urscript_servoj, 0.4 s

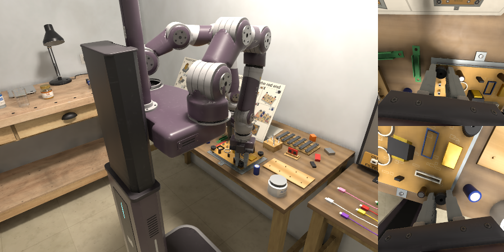R joints -13 47 44 107 0 -19 163, 284 -138 38, 1 0 -100, 50 -87 0, 24. L joints -24 60 23 87 -3 9 -160, 413 36 41, 1 0 -100, -12 -99 0, 24. Torso joints 818. Base. Camera -385 -696 678, 52 71 -47, 79 -61 -5
servoj([-0.2242, 0.8240, 0.7678, 1.8648, -0.0001, -0.3309, 2.8417]) # right
rq_move(191) # right
servoj([-0.4175, 1.0443, 0.4020, 1.5228, -0.0526, 0.1593, -2.7904]) # left
rq_move(191) # left
set_torso([0.818])
set_base([0.000, 0.000, 0.0000])

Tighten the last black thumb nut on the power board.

servoj([-0.2208, 0.8238, 0.7678, 1.8652, -0.0002, -0.3300, 2.8381]) # right
rq_move(164) # right
servoj([-0.4160, 1.0465, 0.4006, 1.5201, -0.0414, 0.1626, -2.8068]) # left
rq_move(164) # left
set_base([0.000, 0.000, 0.0001])
